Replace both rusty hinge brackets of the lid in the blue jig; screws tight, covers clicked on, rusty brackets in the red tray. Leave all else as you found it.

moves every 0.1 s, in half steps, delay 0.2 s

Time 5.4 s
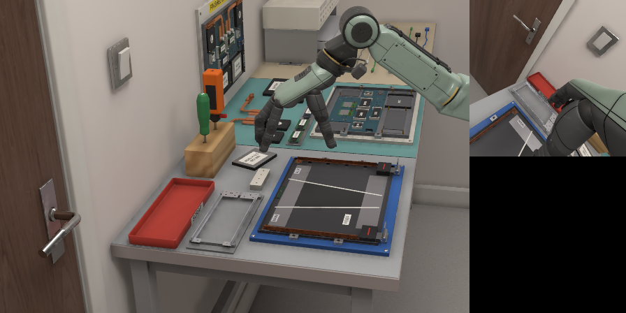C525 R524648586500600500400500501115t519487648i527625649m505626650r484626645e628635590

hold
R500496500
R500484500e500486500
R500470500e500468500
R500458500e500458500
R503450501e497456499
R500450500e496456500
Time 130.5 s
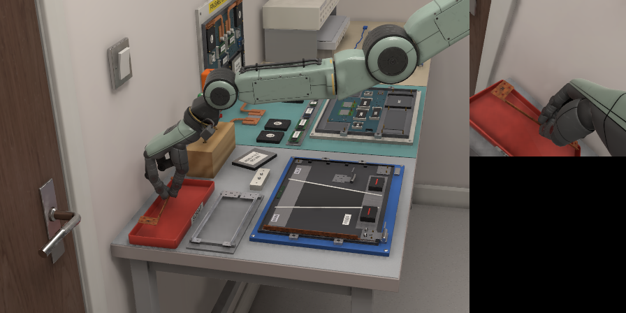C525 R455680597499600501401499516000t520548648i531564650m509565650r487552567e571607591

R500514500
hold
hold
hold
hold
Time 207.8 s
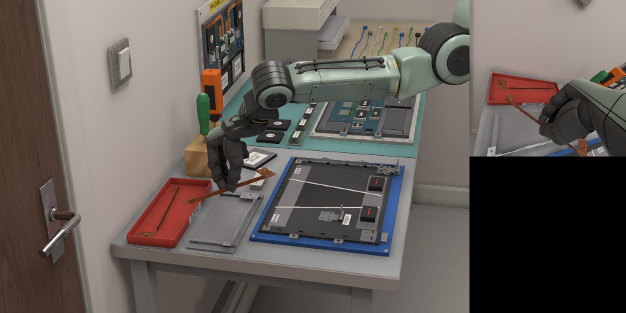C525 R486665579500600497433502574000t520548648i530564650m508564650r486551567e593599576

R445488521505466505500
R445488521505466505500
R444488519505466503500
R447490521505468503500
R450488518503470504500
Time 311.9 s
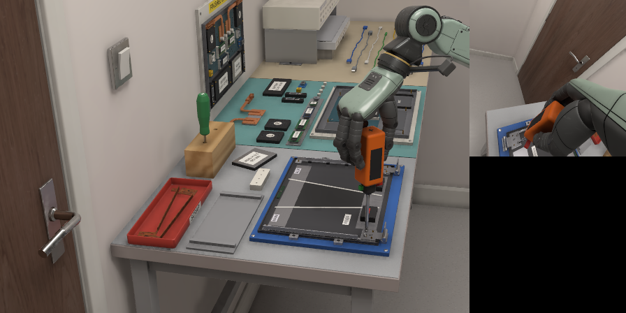C525 R557646561501600499412501453035t524527649i530582650m509581650r487551567e661618586

hold
R502494502500494500500
R502500502500486500500
R500500502500486500500
R500498500500488498500
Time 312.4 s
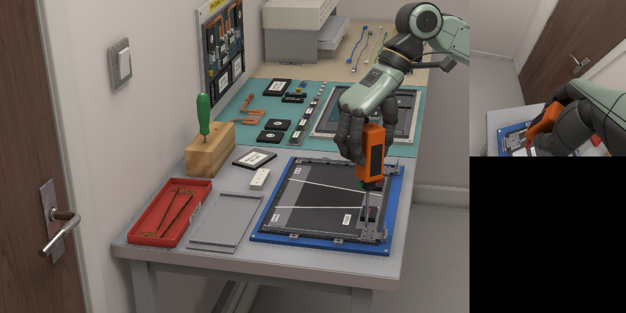C525 R557644561500600499413500450035t522528649i530582650m507582650r487551567e660618585

R500496500500492498500
R502498500t505547481m500478490
hold
hold
R500494500500506500500
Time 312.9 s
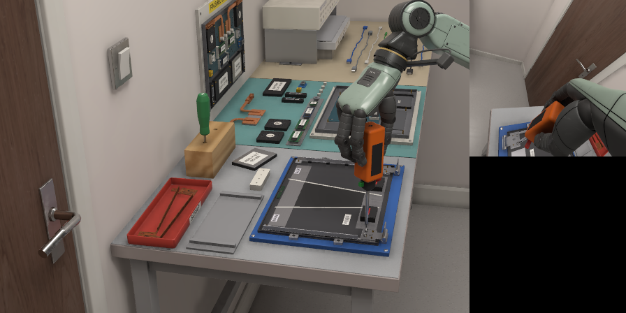C525 R557644561501600499417500444035t522528649i530582650m508582650r487551567e658618585

R500490500500512500500
R499488494500522500500
R498490488500528500500
R495494483500530500500
R495496479500530502500t506547481
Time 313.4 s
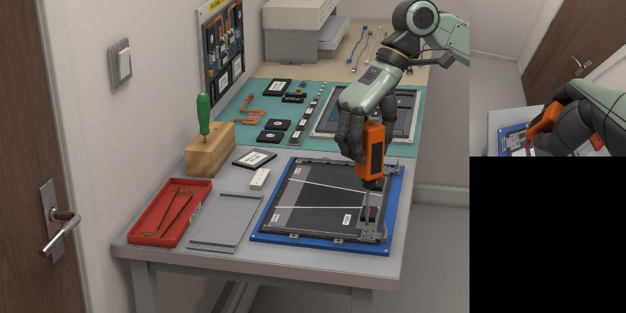C525 R557642560501600499411500454035t522528649i531582650m509582650r487551567e660618586

R495498483500524502500
R496498490500516500500
R499498496500508500500
hold
hold
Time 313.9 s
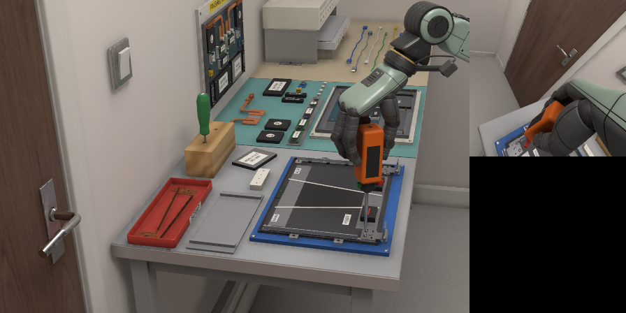C525 R555642556501600499403500475035t524528649i531582650m509581650r487551567e661618586

hold
R500504502
R500510502
R500512502
R500512502
R500510502
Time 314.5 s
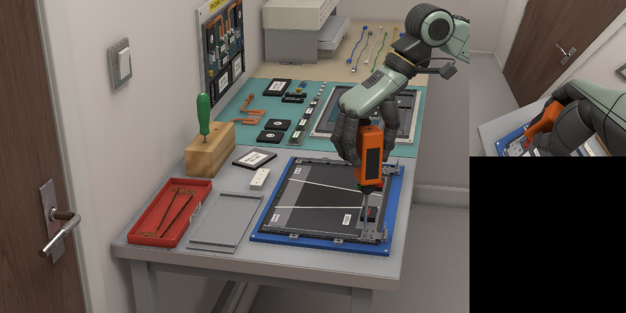C525 R555644556500600499403500475035t524528649i531582650m509581650r487551567e662618587

R500510500
R500514500
R500516500t506547481i497476492
R500518500
hold
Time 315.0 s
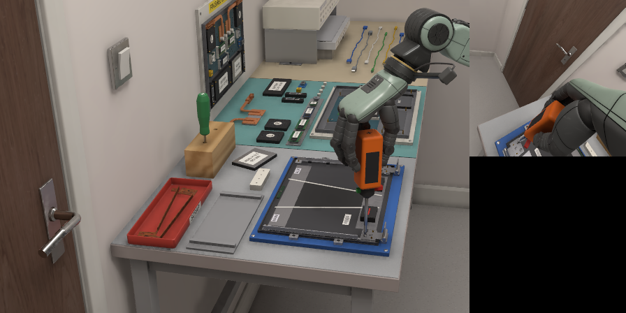C525 R555645557500600498403500475035t524528649i531582650m509581649r487551567e662618587

hold
R502516500
hold
hold
hold
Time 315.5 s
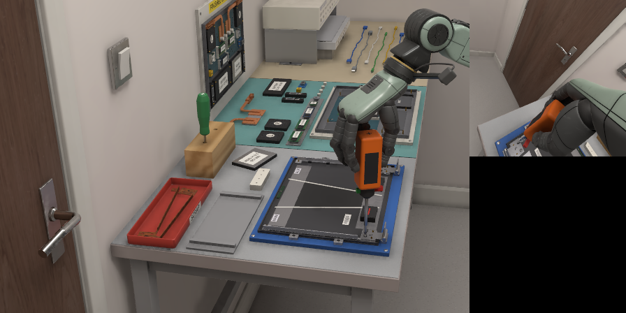C525 R555646556500600498403500475035t526528649i530583650m509581649r487551567e662618587

hold
hold
Rt502546481
hold
hold
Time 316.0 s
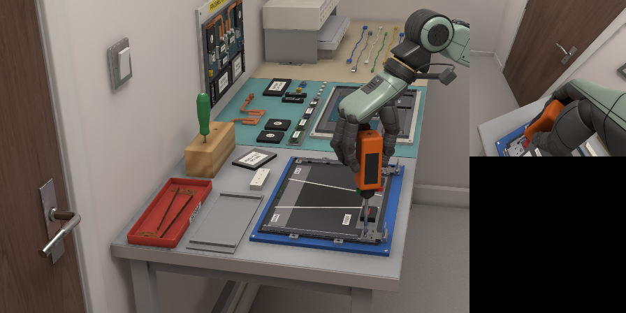C525 R555646556500600498403500475035t526528649i530583650m509581649r487551567e662618587

hold
hold
hold
hold
hold
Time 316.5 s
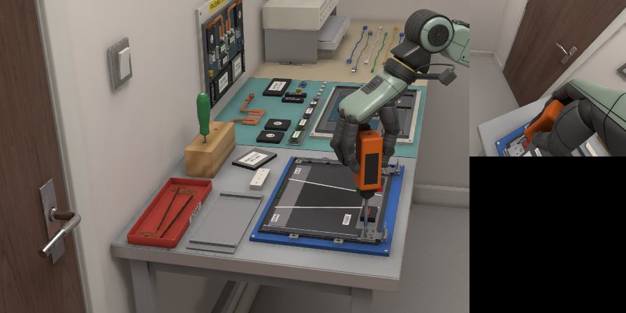C525 R555646556500600498403500475035t526528648i530583650m509581649r487551567e662618587

hold
hold
Rt501546482
hold
hold
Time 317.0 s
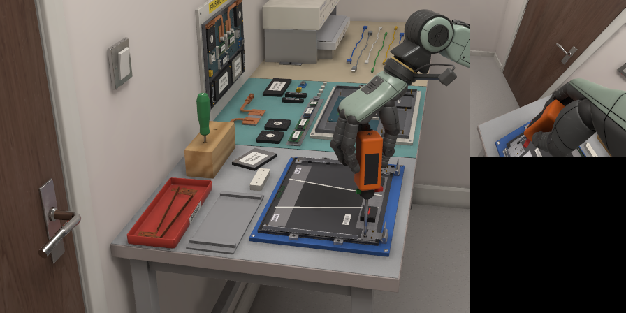C525 R555646556500600498403500475035t526528648i530583650m509581649r487551567e662618587

hold
hold
hold
hold
Rt509545482m497475490
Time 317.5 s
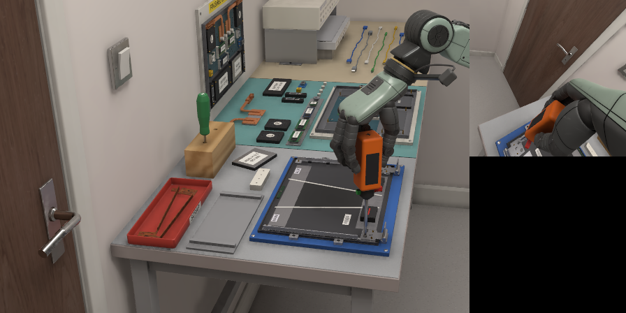C525 R555646556500600498403500474035t520529648i531582650m510583650r487551567e662618587

Rt513546481
R499512504502504498500
R499512504t516546481
hold
Rt517547481
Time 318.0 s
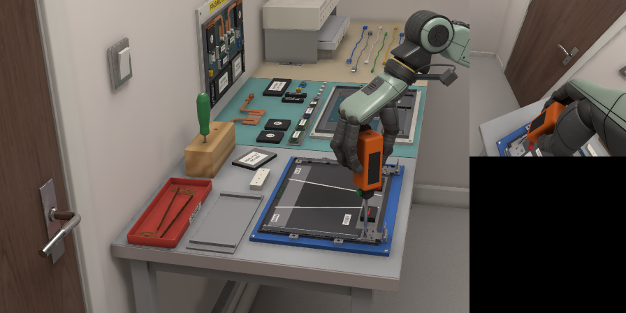C525 R555646556500600498404500473035t515528648i531581650m509584650r486551567e662618587

R500510502
R500506502t518547480m498474489
R500500502
R500494502t519547480
R500490502
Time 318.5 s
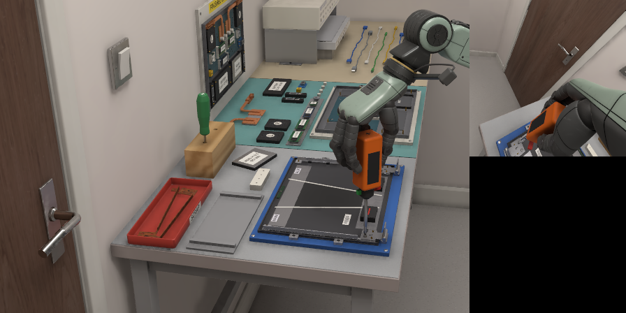C525 R555646556501600498404500473035t516528648i531581650m509584650r487551567e662618586

Rt520547480
hold
hold
hold
R500490502500500502500
R500490502500492502500
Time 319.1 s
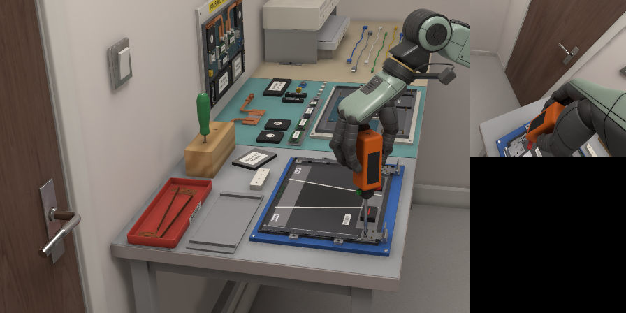C525 R555646556501600499404501473035t517528648i531581650m509584650r487551567e662618586

R500488500500484500500
R500488500500478500500t518548479
R500488500500482500500
R502488500500488500500
hold
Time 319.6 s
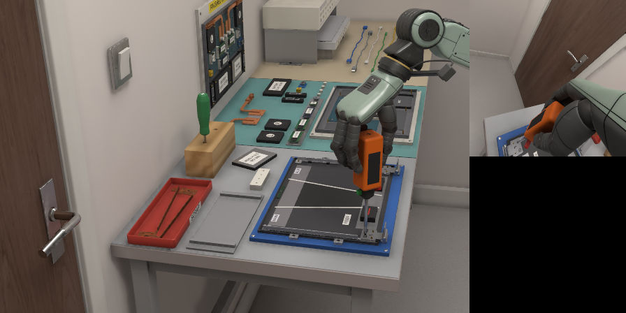C525 R555646557501600499410501456035t525527649i530582650m508581650r487551567e660618586

R502488500t512548479i497475491m499479490
hold
hold
R502488500500496500500
R502486500500490500500t499547481i498477492m498480491
R502486502500488500500
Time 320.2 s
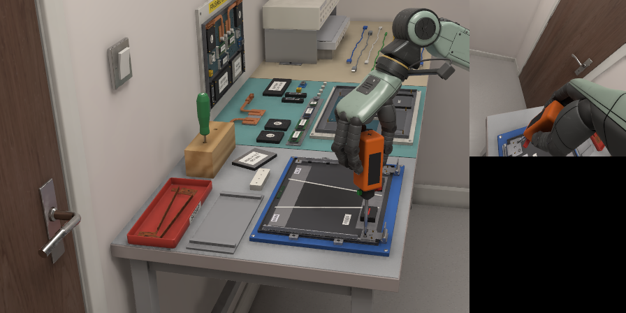C525 R555646556501600500413501451035t527527649i530582650m509580649r487551567e659618586

R502486502500488500500
R504496501500492498500
hold
hold
hold
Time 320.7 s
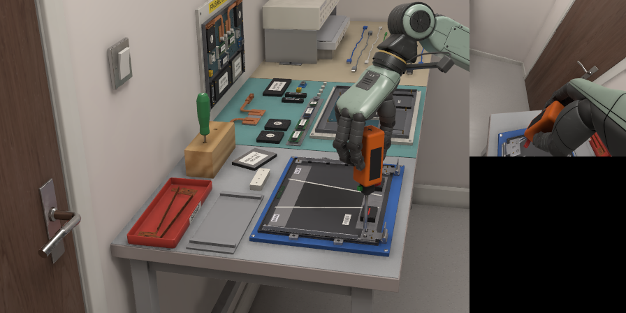C525 R555644556501600499418500443035t524528649i530582650m507581649r487551567e656618585

hold
Rt503547481m500479491
R500498500500504500500
R500496500500510500500
R500490500500518500500
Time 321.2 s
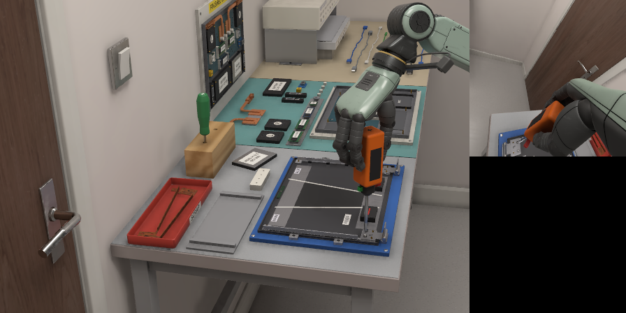C525 R555644556501600499417501444035t524528649i530582650m508581650r487551567e657618585

R500486500500526500500
R502484500500530502500
R502484502500530502500
R502486502500526500500t504547481
R500490500500520500500
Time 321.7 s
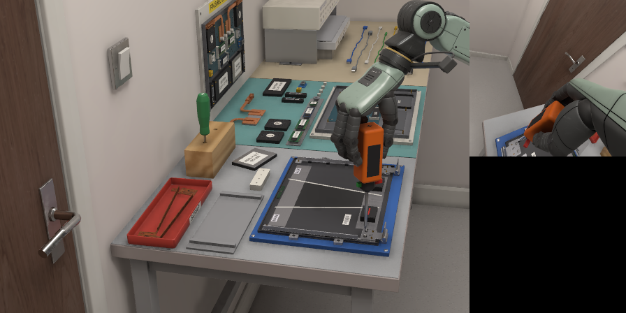C525 R555641557500600499406500466035t524528649i530582650m508581650r487551567e659618586

R500494500500512500500
R500496500
hold
hold
hold
R500488500
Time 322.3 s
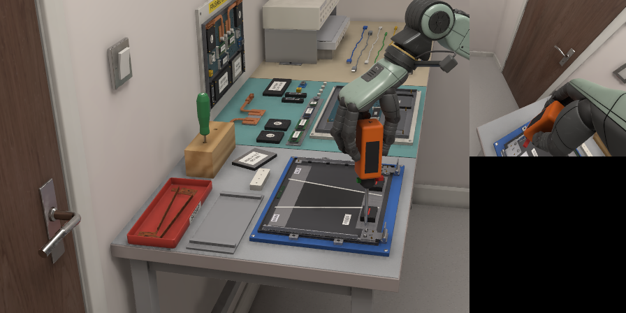C525 R555640557500600499403500475035t525528649i530582650m508581650r487551567e660618586

R498478502t504547481
R492468513500502500500
R483466531500504500500
R468474556500506500500
R459486575500508498500
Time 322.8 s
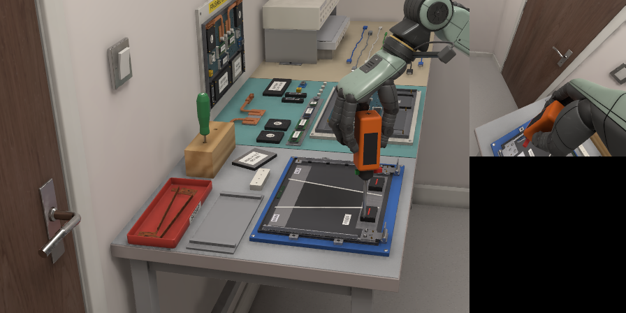C525 R553634560500600499403500476035t526528649i530583650m508580650r487551567e656618585

R453490584500508498500
R449490589502508500500
R449490589502510502500
R451490589502510502500
R451490589502508502500
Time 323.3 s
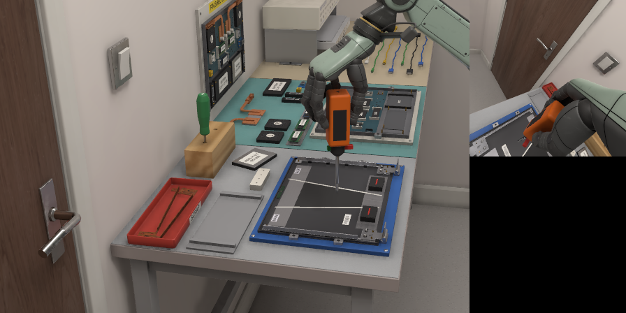C525 R540632583501600499401501484035t526528649i530583650m508580650r487551567e643617586

R450490591502508500500
R449490589500510500500t504547481i497476492m498479490
R449490589500510502500
R451490589502510502500
R451490589502510502500
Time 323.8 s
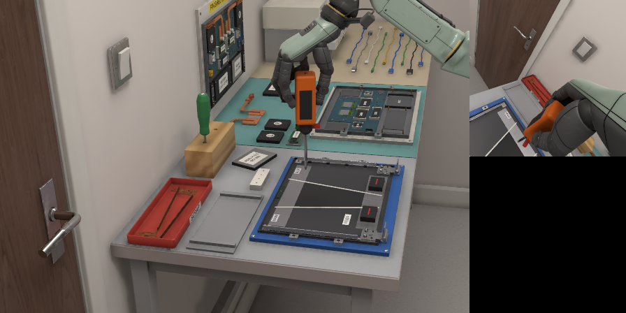C525 R527630607501600498400501492034t528528649i529583650m507579649r487551567e628614594

R451490589502510502500
R451490589502508502500
R449490587500508500500
R449490587500510500500
R451488589502510502500
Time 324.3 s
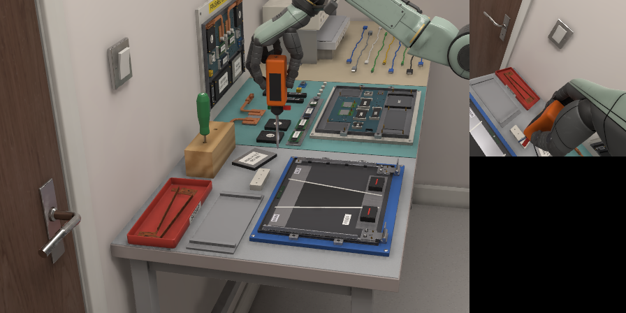C525 R513628632501600499400501500034t529528649i528583650m506579649r487551567e613607605

R451490589502510502500
R449490587502510502500t500546481m501481491
R446490583502508502500
R439492576502508502500
R432496568500510502500
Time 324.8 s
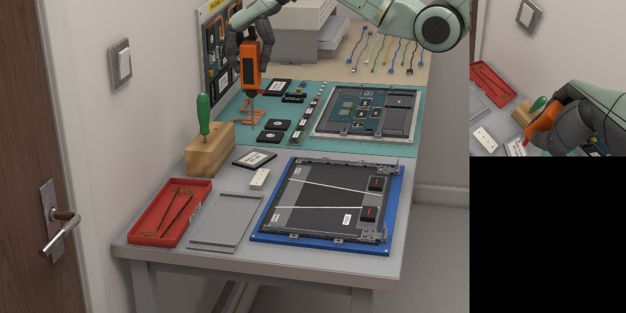C525 R499626656501600499400501509034t529528649i529583650m508579649r487551567e599595618

R432498553502510502500
R435500539503508504500
R445504525
R458510519502504502500
R475514510
